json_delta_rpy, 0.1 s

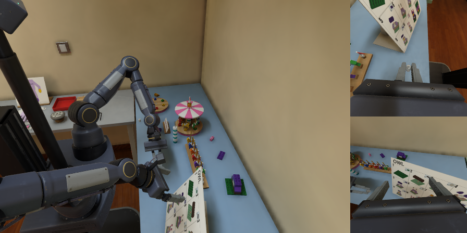R 413 -216 338, 68 18 -71, 25 -97 0, 110. L 377 48 141, 2 -69 -72, -100 -3 0, 14. Base. Camera 349 -665 987, 13 78 -61, 99 -17 -1

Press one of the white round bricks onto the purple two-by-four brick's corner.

{"left": {"position": {"x": 23.3, "y": -7.5, "z": 5.1}, "rotation": {"roll": 0.1, "pitch": 0.2, "yaw": 2.9}, "grip": 0.00}}
